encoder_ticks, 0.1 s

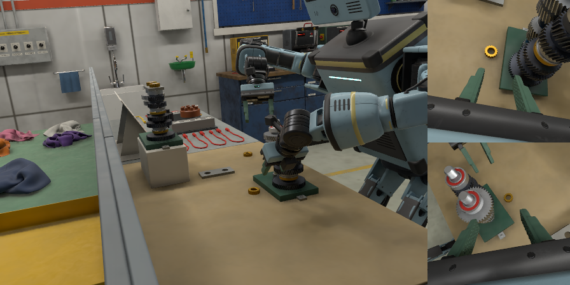R joints 141 44 -107 123 -85 41 13, 464 -49 214, 25 60 -76, 92 -38 0, 70. L joints 118 53 -102 98 -51 52 -64, 520 163 109, -2 -71 -71, -100 2 0, 47. Torso joints 391. Base. Camera 969 1089 475, -28 -92 -26, -95 31 -8
3650,2547,836,3450,1083,2518,2194,70,3394,2654,893,3164,1467,2641,1319,47,391,0,0,2048

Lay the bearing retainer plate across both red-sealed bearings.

3679,2544,809,3436,1037,2558,2300,70,3390,2566,878,3118,1481,2624,1303,47,389,0,0,2048
